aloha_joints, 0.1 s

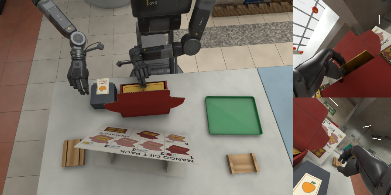R joints 36 97 -69 132 -26 -39 114, 417 -381 162, 57 0 -82, 82 0 57, 13, tips 15 33 124, 24 61 126, 6 61 125, -10 41 66, -21 39 60. L joints 28 -9 -91 76 -84 -101 89, 388 -122 106, 94 21 -28, -28 -3 -96, 8, tips 15 -35 123, 23 -59 124, 7 -59 125, -10 -43 56, -22 -42 51. Torso joints 311. Base. Camera 799 -111 894, -40 0 -92, 8 100 -3
[0.487, -0.158, -1.590, 1.335, -1.458, -1.767, 1.547, 0.09, 0.015, -0.035, 0.123, 0.023, -0.059, 0.124, 0.007, -0.059, 0.125, -0.010, -0.043, 0.056, -0.022, -0.042, 0.051, 0.633, 1.699, -1.202, 2.306, -0.461, -0.684, 1.985, 0.13, 0.015, 0.033, 0.124, 0.024, 0.061, 0.126, 0.006, 0.061, 0.125, -0.010, 0.041, 0.066, -0.021, 0.039, 0.060, 0.311, 0.000, 0.000, 0.000]

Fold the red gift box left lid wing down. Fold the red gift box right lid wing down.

[0.459, -0.137, -1.613, 1.414, -1.490, -1.797, 1.491, 0.09, 0.015, -0.036, 0.123, 0.023, -0.059, 0.124, 0.007, -0.058, 0.125, -0.010, -0.043, 0.056, -0.021, -0.042, 0.051, 0.633, 1.699, -1.202, 2.306, -0.460, -0.685, 1.985, 0.13, 0.015, 0.033, 0.124, 0.024, 0.062, 0.126, 0.006, 0.060, 0.125, -0.010, 0.041, 0.066, -0.021, 0.039, 0.060, 0.311, 0.000, 0.000, 0.000]
